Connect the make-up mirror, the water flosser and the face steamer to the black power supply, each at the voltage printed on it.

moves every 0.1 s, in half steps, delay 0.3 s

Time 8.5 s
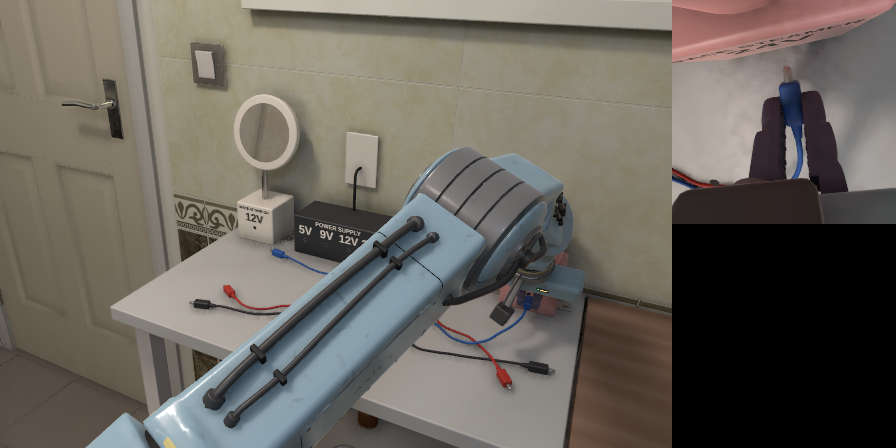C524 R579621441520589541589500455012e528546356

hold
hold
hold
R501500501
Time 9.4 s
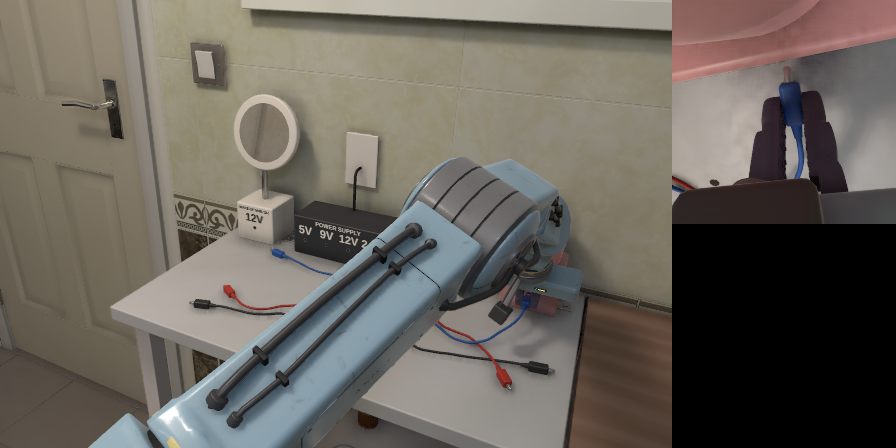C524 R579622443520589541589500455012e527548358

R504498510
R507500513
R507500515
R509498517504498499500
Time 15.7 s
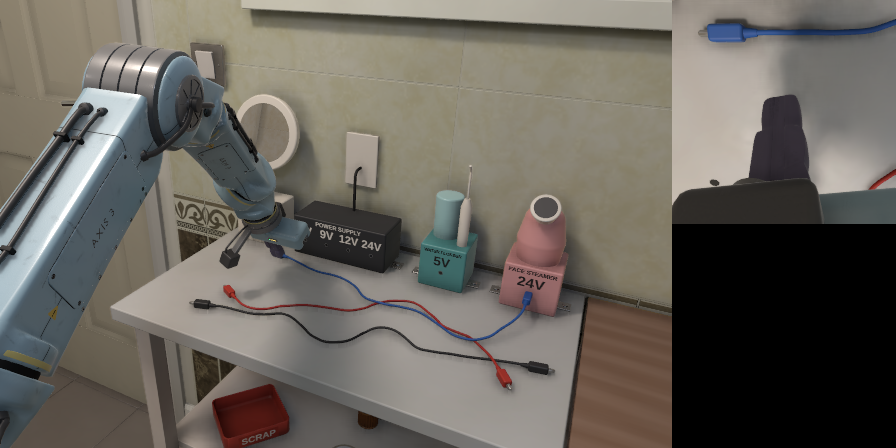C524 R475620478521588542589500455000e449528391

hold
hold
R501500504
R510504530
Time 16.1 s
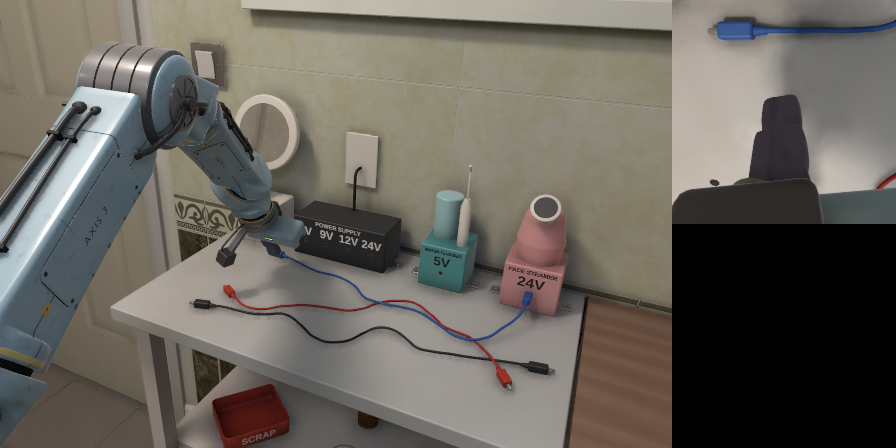C524 R473620479521588542589500454000e448528392

R522510555
R528516569
R525518566
R519524546
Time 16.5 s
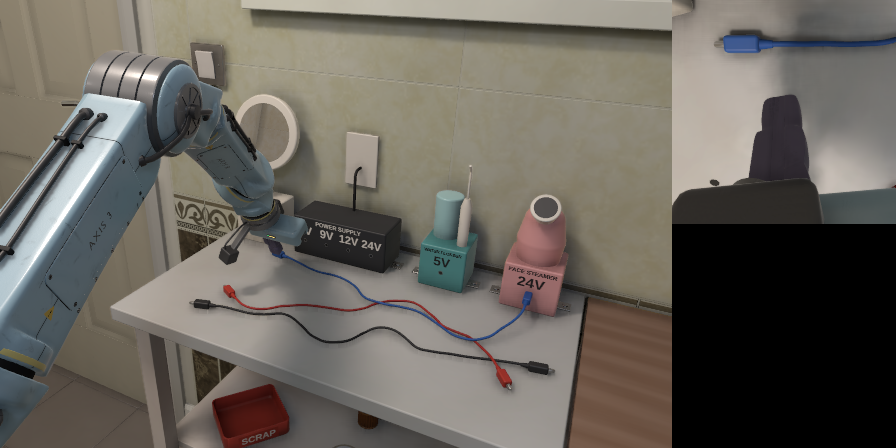C524 R474620483521588542589500455000e449531393

R510528524
R503524508
R499518501
R496510490
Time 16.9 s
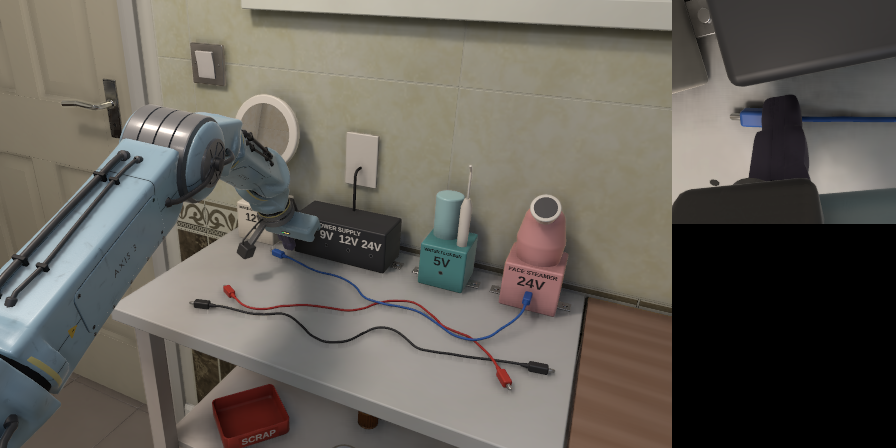C524 R479625495521588541589500455000e453546400

R490502479500496500500
R484500465500484500500
R478500454500470500500
R474500447500462500500
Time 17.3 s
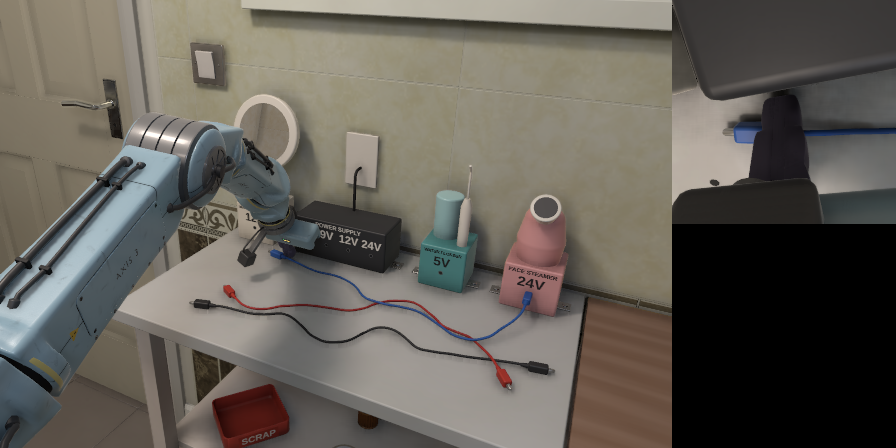C524 R479628494521588542589500455000e453549401

R472500445500460500500
R475500448500460500500
R479498455500464500500
R488500475500478500500
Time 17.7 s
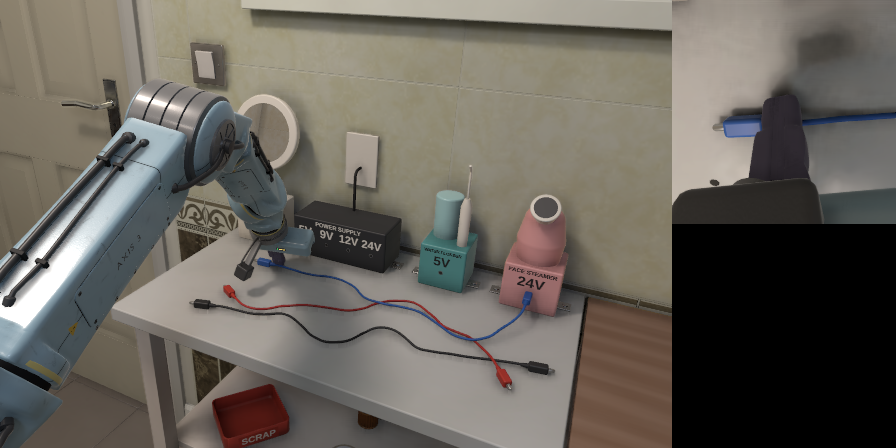C524 R474628484511588546597500476000e457539395

R496500493
hold
hold
hold
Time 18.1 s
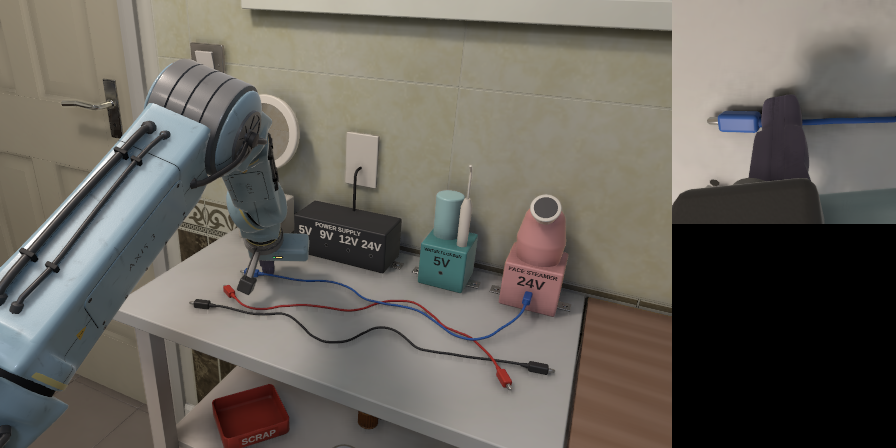C524 R470628477502588547600500498000e465533388

hold
R501502499
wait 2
R501500501
hold
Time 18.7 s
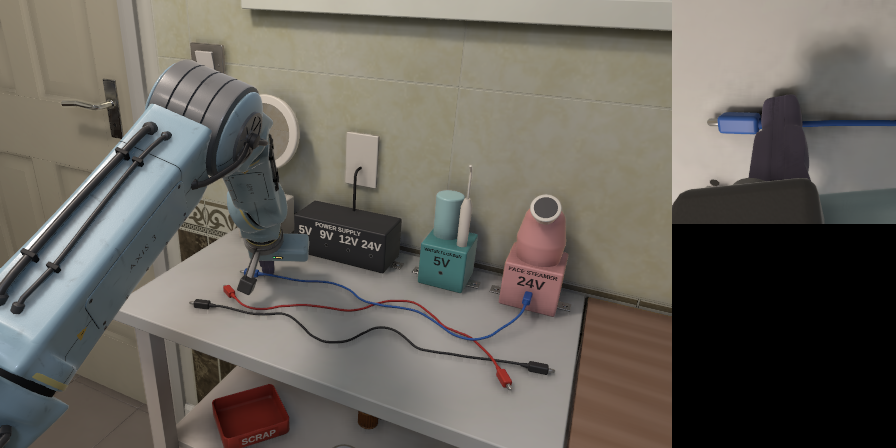C524 R470628477501588547600500497000e466533388

hold
R499484499500494500522
R500468497500486500500
R500458492499476501500
R497456489499468501500
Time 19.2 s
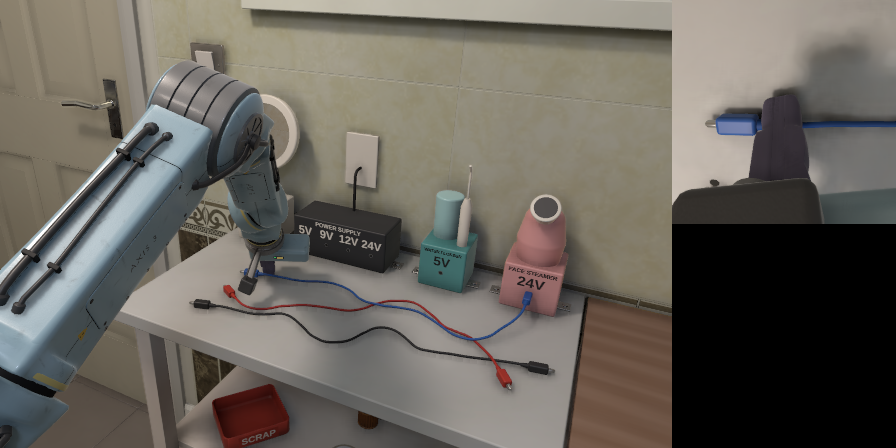C524 R470628477501588547600500497000e466533388

R495462485500466500500
R495474482500466500500
R494486480500466500500
R494494480500466500500
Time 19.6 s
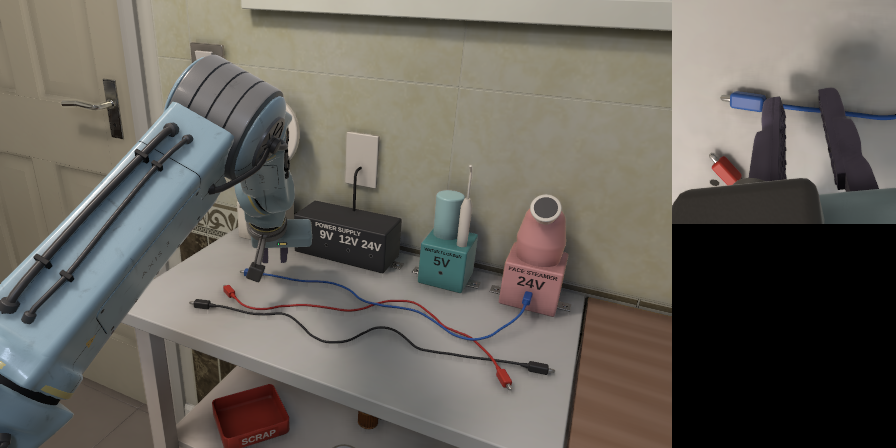C524 R470622476495589546599500511022e473531383

R494500480497466500500
R495502482497466500500
R495504485500470500500
R497506486500476500500
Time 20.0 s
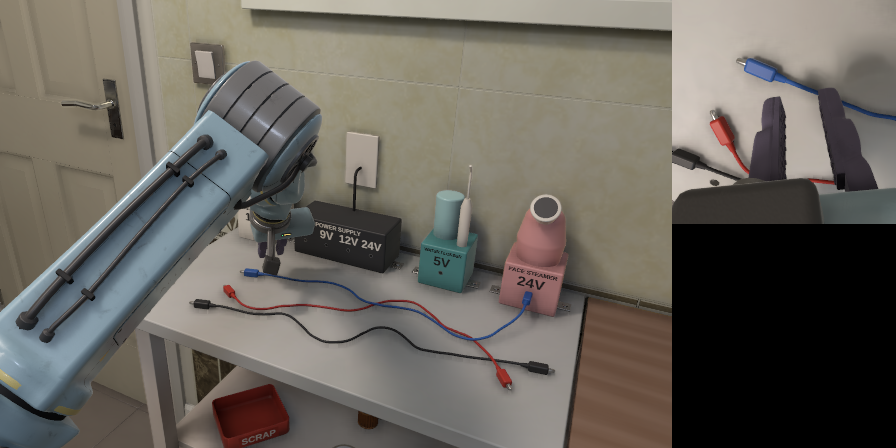C524 R468616471482589543592500539022e481533377

hold
R500502497500496500500
hold
R500500500
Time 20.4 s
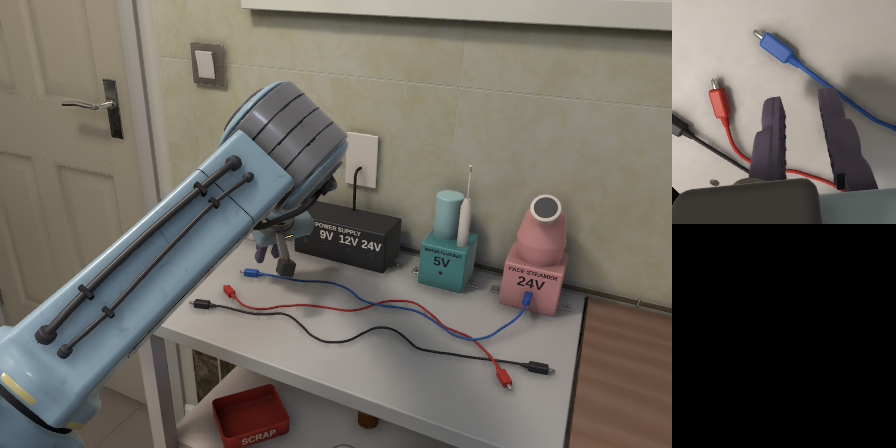C524 R468617468474589537582500557022e487537375

hold
R497502503500490500500
R496504504500480500500
R496506507500472500500
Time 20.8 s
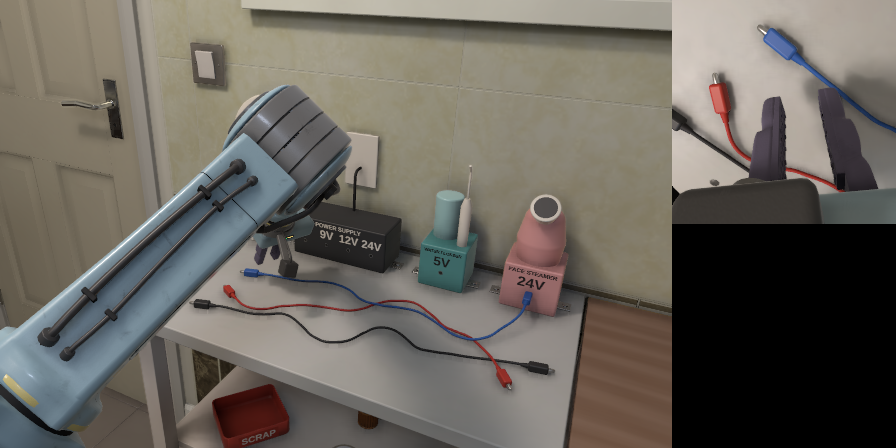C524 R467617467473589536580500561022e488537375

R493508507500468500500e514542514
R492508509500466500500
R495508509500464500500
R492508509500464500500
